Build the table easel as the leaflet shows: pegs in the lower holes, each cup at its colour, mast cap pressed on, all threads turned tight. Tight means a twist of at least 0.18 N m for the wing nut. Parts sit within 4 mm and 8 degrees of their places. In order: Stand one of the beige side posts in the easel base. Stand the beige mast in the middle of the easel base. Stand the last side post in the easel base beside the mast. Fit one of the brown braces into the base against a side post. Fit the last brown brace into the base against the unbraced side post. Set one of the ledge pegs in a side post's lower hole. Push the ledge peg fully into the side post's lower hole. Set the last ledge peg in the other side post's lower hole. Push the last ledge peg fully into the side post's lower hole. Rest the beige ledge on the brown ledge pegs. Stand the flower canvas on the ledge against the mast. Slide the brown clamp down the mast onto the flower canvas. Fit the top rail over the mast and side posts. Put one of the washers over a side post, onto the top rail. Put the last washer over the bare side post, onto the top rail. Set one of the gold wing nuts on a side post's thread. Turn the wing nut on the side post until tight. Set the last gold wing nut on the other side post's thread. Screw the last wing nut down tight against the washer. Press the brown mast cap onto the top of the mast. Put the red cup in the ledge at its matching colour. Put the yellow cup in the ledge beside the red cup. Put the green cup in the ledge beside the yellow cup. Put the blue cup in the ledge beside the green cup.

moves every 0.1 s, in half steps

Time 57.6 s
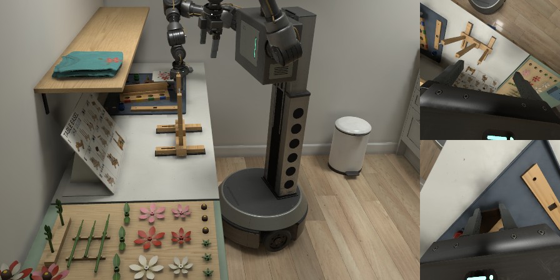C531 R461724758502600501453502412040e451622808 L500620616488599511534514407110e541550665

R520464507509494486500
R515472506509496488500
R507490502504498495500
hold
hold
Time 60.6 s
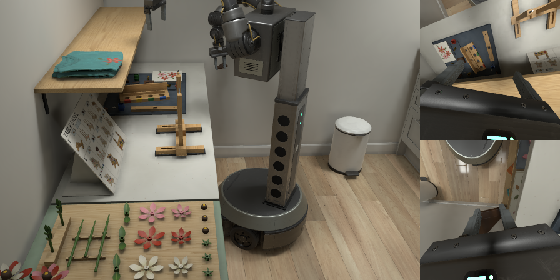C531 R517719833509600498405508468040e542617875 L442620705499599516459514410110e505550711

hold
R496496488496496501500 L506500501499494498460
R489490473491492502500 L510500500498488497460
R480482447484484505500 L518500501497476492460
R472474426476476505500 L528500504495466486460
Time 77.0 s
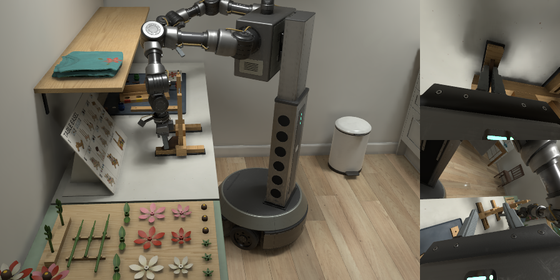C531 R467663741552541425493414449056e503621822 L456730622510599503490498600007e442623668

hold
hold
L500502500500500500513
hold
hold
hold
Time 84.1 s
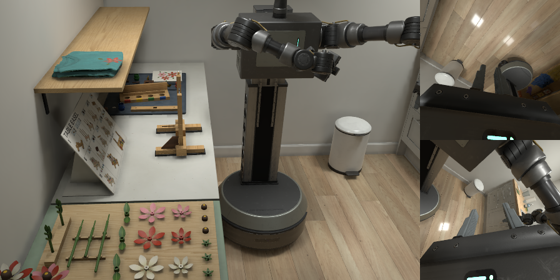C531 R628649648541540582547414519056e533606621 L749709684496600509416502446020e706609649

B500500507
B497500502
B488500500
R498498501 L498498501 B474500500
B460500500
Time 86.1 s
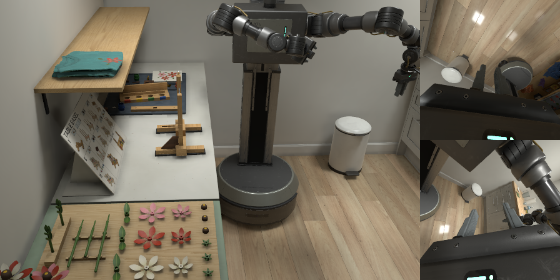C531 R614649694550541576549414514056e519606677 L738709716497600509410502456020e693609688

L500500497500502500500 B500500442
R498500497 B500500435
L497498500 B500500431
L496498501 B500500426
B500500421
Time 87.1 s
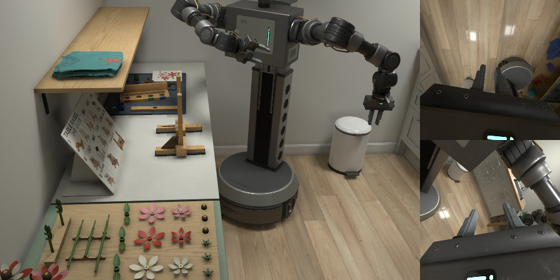C531 R561649687583540538548414485056e472606722 L677709639503600509401502512020e626609640

B500500425
B500500430
B500500435
B500500440
B500500447
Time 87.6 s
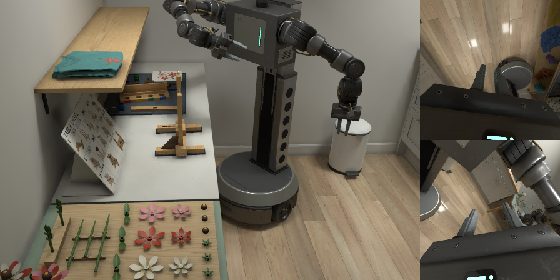C531 R537649693590540516543414474056e460606751 L639709618505600509407502536020e588609632

L501500502 B500500456
L503500500 B500500463
R503500500 L503500500 B500500473
L504500499 B500500482
R504500499 L506500501 B500500492
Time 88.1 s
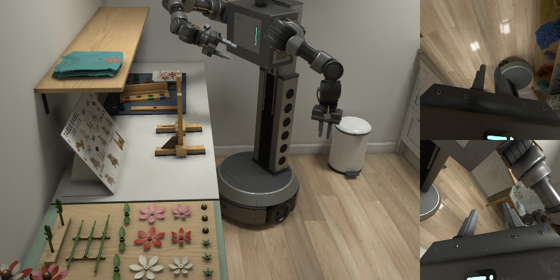C531 R528649698591540506540414469056e457606766 L621709612506600508411502546020e569609632

hold
hold
hold
hold
hold
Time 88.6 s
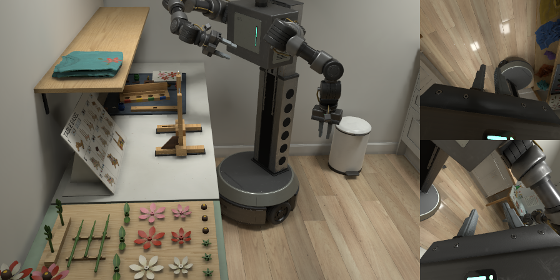C531 R528649698591540506540414469056e458606766 L621709612506600508411502546020e569609632

R500496500 L500496500
R500486500e500486500 L500486500e500486500
R501472502e500470500 L500472500e500472500
R500460503e500460500 L501460502e500460500
R500452503e500458503 L501450502e498456501
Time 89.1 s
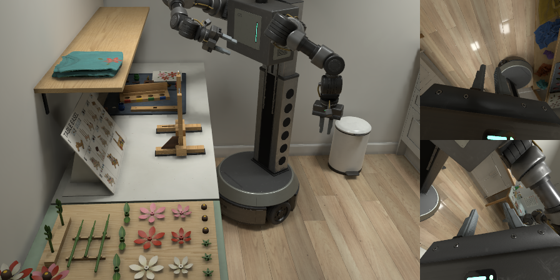C531 R529642698591540506540414469056e458601766 L621703612506600508411502546020e569604632

R500446500e500454503 L500446503e500452503
R500452500e500456500 L498452501e498454501
R500458500e500458500 L500458500e500458500
R500460500e500458500 L500460500e500458500
R500458500e500456500 L500458500e500456500
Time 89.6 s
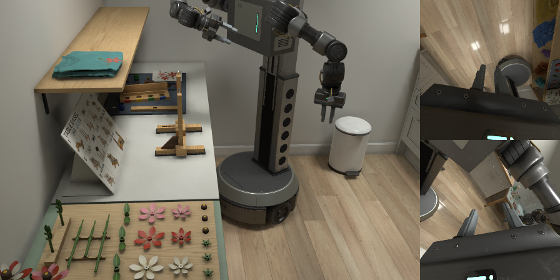C531 R529630698591540506540414469056e457589766 L621690612506600508411502546020e569592632

R500458503e500456500 L500456500e500458500
R500456503e500458500 L501456502e500458500
R500460500e500460500 L501460502e500460500
R500458500e500460500 L500460500e500458500
R500460500e500460500 L500460500e500460500
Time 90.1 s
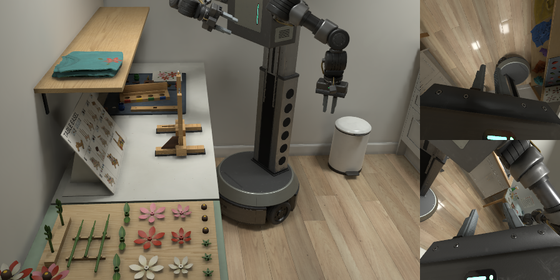C531 R529619698591540506540414469056e458578766 L621679612506600508411502546020e569581632

R500460500e500460500 L498460501e500460500
R500462500e500460500 L498460501e499462498
R500460503e500458500 L500460500e499460498
R500466503e502460499 L500466500e502464499
R500478500e500470497 L500478500e503474498
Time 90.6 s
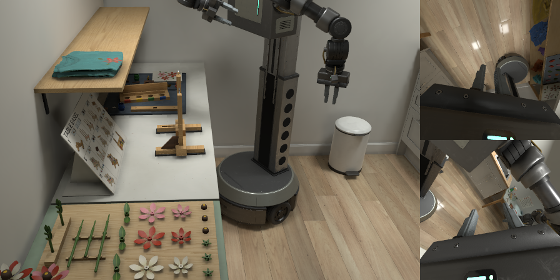C531 R528610698591540506540414469056e458567766 L621670612506600508411502546020e569571632

R502490499 L500490500
hold
hold
hold
hold
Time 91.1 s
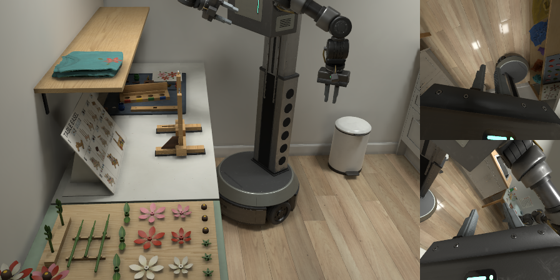C531 R529609698591540506540414469056e458565766 L621669612506600508411502546020e569569632

R493500508501502494530
R486504515503502488500
R473510528508504474500
R463516538509508463500
R449520549512510453500
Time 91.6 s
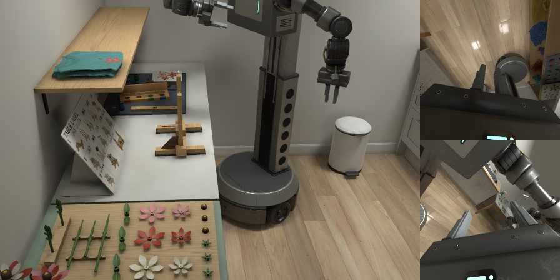C531 R524611703597524504524410464086e449577772 L621669612506600508411501546020e569569632

R443520554514510446500
R441524558515510444500
R441524558515510444500
R441522555515510444500
R440522553515510444500
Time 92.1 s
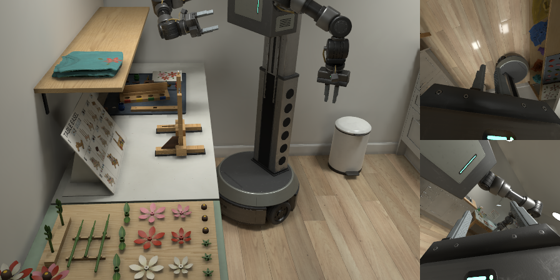C531 R507617719595470493470418451086e438616793 L621669612506600508411502546020e569569632

R436524554515510444500
R434526555515512444500
R434526555515512444500
R433526554515510444500
R432526552515510444500
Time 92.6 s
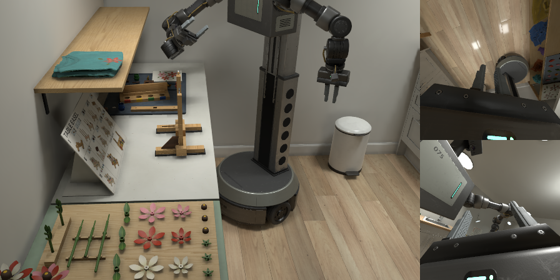C531 R491624732571433478434447447086e450652818 L621669612506600508411502546020e569569632

R432528552515510444500
R430532553514510442500
R427532553511510442500
R424534552506508442500
R424536552499506443500
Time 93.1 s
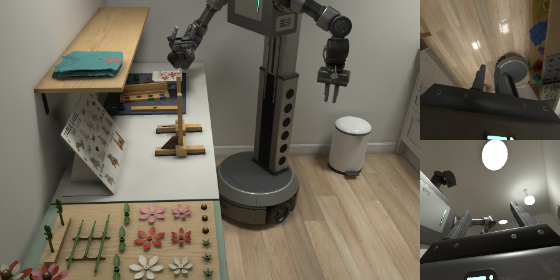C531 R470633748523409465413497451086e475675837 L621669612506600508411502546020e569569632

R424538552490504444500
R424542552482504446500
R421544555476504445500
R421548555472502446500
R420550556469502446500
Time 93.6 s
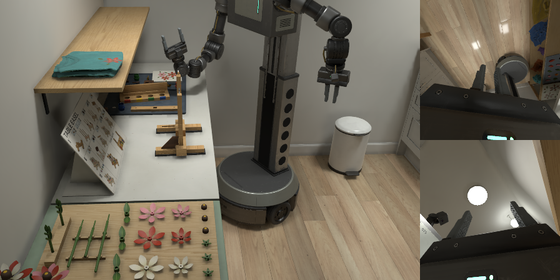C531 R450645763478404481418529450086e507688829 L621669612506600508411502546020e569569632

R420552556467502447500
R420554556467502447500
R420556556467502447500
R421558555467502447500
R421560555466502445500
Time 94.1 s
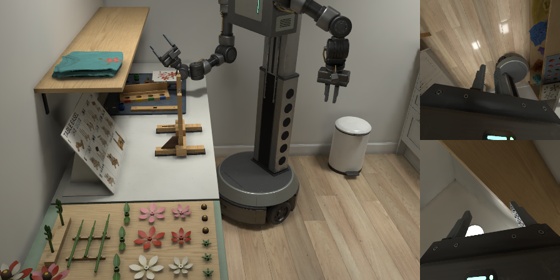C531 R430660778436423507435548441086e524689814 L621669612506600508411502546020e569569632

R423560554466502445500
R425558550467502447500
R423560551467502447500
R425562550469502446500
R426562548469500446500
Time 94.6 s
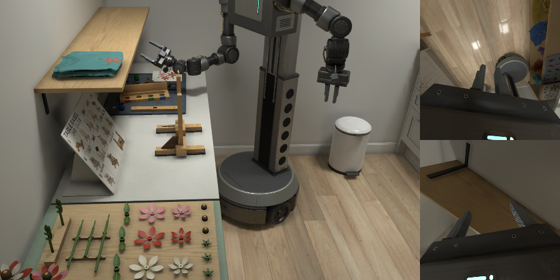C531 R410676793410464525458555427086e527688809 L621669612506600508411502546020e569569632

R428564547467500447500
R429562546467500447500
R431564545467502447500
R433564544468502449500
R435564544470500447500
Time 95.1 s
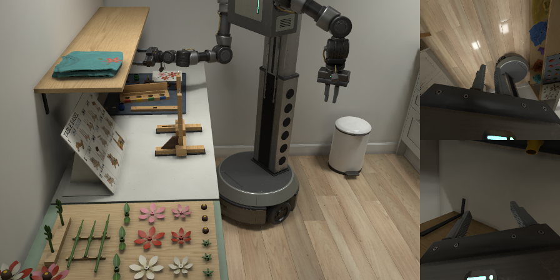C531 R392693806406516529481545413086e518688807 L621669612506600508411502546020e569569632

R438562547470500447500
R441562548470502447500
R439562546470502447500
R441562545468500449500
R442562546468500449500
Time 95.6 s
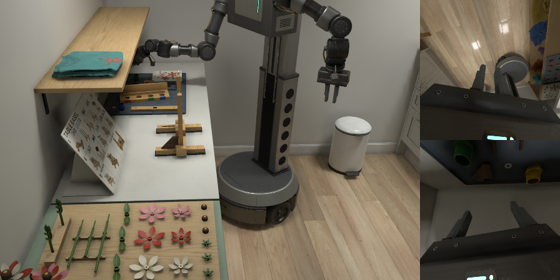C531 R376710819425563518497524403086e496684809 L621669612506600508411502546020e569569632

R445560547470502447500
R448556544471502449500
R452552539472502453500
R465538529478500464500
R479522519486500478500
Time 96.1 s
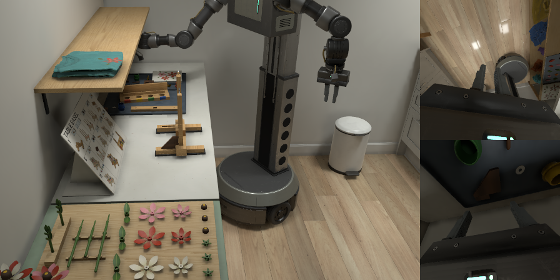C531 R364723829455589501501502400086e466669815 L621669612506600508411502546020e569569632

R492510509494500489500
hold
hold
R500498500500500500500
R500500500
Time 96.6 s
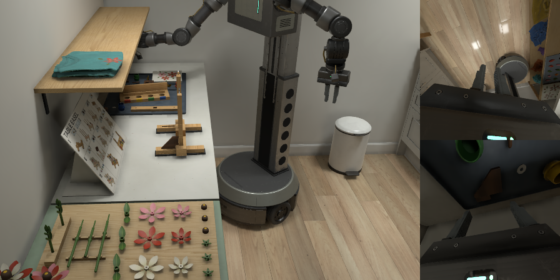C531 R364723829458591500501500400086e462666816 L621669612506600508411502546020e569569632

R500504500
R500510500
R500516500
R500522500
R500530500500498500500
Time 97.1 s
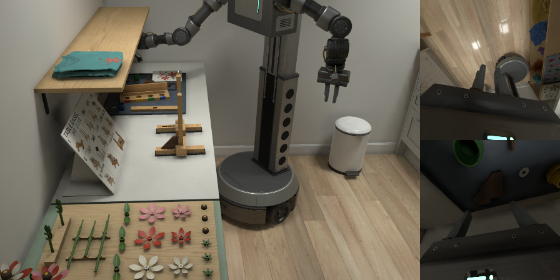C531 R364728829458591500501500400086e462665816 L621669612506600508411502546020e569569632

R500536500
R500536500
R502534499
R502524499
R502514499
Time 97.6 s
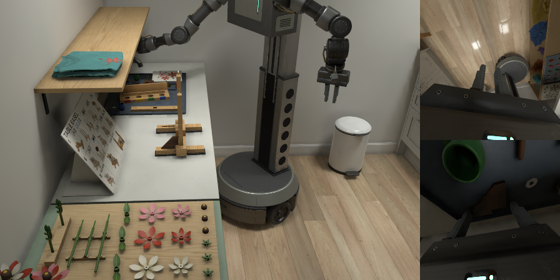C531 R364736829458591499502500400086e460664818 L621669612506600508411502546020e569569632

R500506500
R500502500499500498477
hold
hold
hold
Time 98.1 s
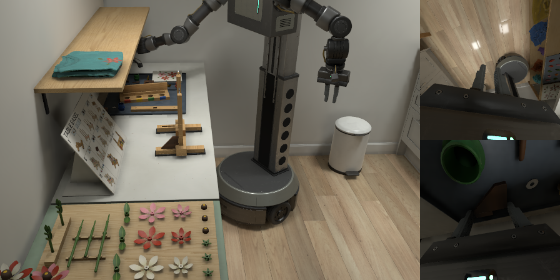C531 R364736829458591499502500400073e460663818 L621669612506600508411502546020e569569632

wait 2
R500492500
R500484500
R503470500
R506456498
R519448488500498500500
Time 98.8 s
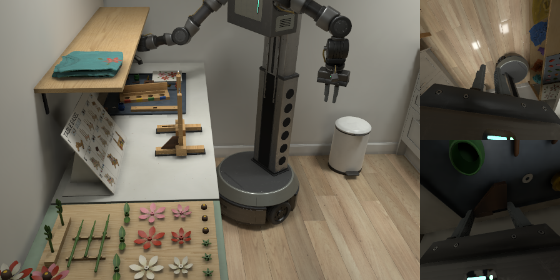C531 R364730829458591499502500400073e462665817 L621669612506600508411502546020e569569632

R536448478498498501500
R559452465500498503500
R576458455500498503500
R590464447497496502500
R599468442
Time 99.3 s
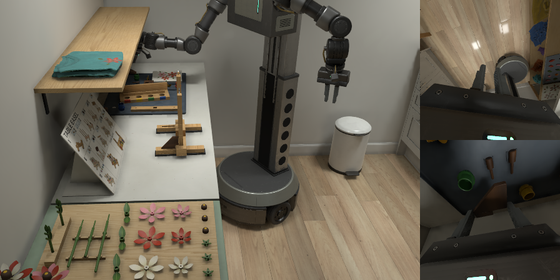C531 R380718819456590497504499400073e480677812 L621669612506600508411502546020e569569632

R598472443498498501500
R590474447497496502500
R568480461
R543488475
R522496489
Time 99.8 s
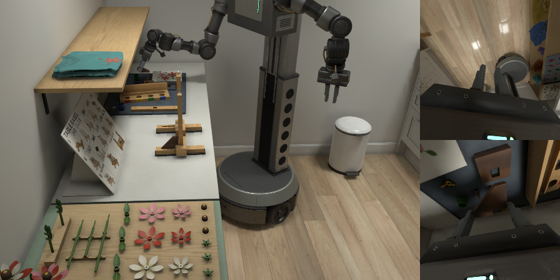C531 R400712808455589495506497400073e496685820 L621669612506600508411502546020e569569632

hold
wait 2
R500500500
hold
R498500501
hold
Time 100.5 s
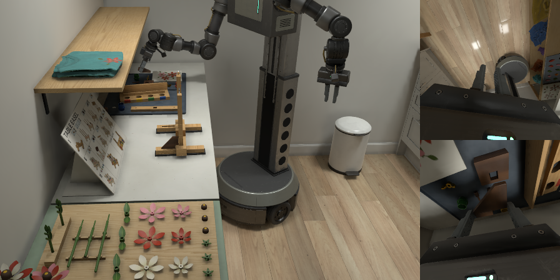C531 R401712807455589494506497400073e496685821 L621669612506600508411502546020e569569632

hold
hold
B500500496
B500500486
R500500503 B500500471
R499500506 L496498501 B500500457
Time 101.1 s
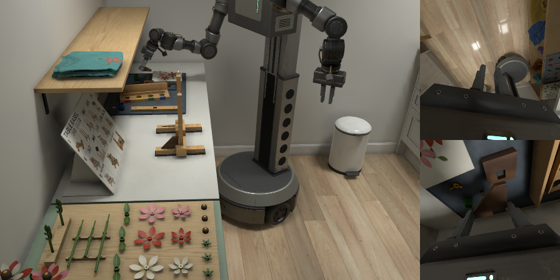C531 R402712812455589496503497400073e498685824 L617669611506600508412501548020e563569632

L494498502 B500500445
R498502504 B500500436
B500500431
R501500502 L500500500 B500500427
B500500427
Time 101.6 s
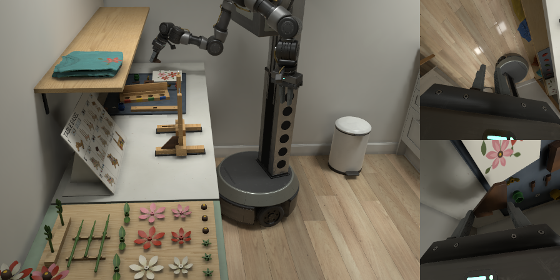C531 R415712856455589507478497403073e510685842 L571669606508600506427502569020e527569640

B500500431
B500500439
B500500449
R500498497 B500500461
L504500499 B500500475
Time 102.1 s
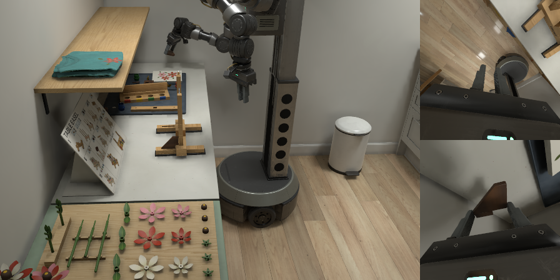C531 R435712889458589516458497409073e524685854 L534669612509600504444502583020e498569653

R499498496
R499498496 L505500496
hold
hold
hold
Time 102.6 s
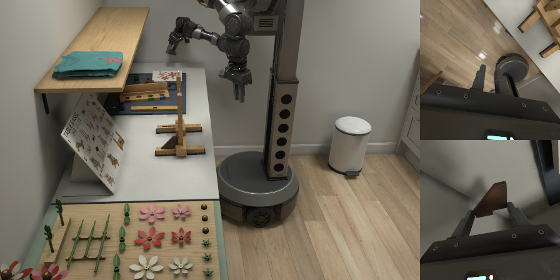C531 R436712890458589517456497410073e526685855 L532669612509600504445502584020e496569654

hold
R500498490502496503500 L493498510501504502510
R503492475506490505500 L484498522502508503500
R507488452513478510500 L467496543505516506500
R509484433518468514500 L453492563507524510500
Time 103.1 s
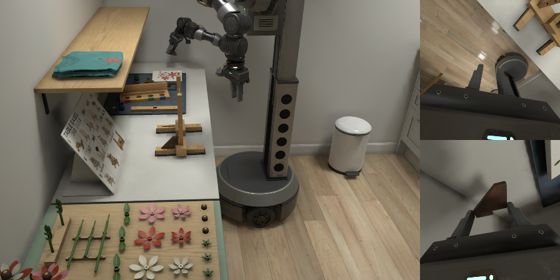C531 R437710885453587518464500407073e530687853 L528669616507600505450499587030e494568657

R511480412522462519500 L437490586510530513500
R512474400526456521500 L428488597512534513500
R515472394527454522500 L425488600514538515500
R513472392527454525500e575506460 L426488601514538515500
R512472390527454525500e570504460 L426488601512536516500
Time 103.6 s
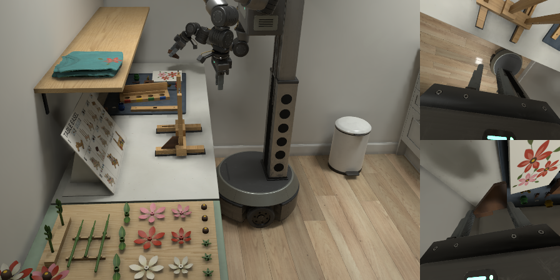C531 R440704859432572514500519402073e548690846 L510666641498599515481485597030e485563674

R514472389527452522500e563500480 L425488600512536516500e478474567
R517474389527452522500e556498498 L425488600514538515500e482476566
R517474389527452522500e548498504 L426488601514538515500e484480568
R518474388527454522500e540498507 L427488603514536515500
R517474387527454522500e530496510 L426488601514536515500
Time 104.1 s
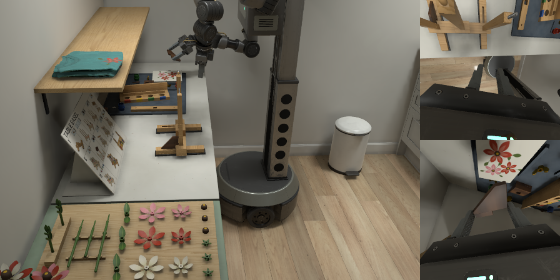C531 R444697830416555498533546418073e562689843 L491663668492596528516474595030e479558693

R517474387525452523500e522498513 L426488601514538515500
R520474387527452522500e514500515 L426488601512538516500
R520474387527452522500e502500513 L427486603512538516500e499484561
R519474390527454522500e491500512 L429486602512536516500e507476545
R520476387527452522500e481502512 L431486598514534515500e506482541
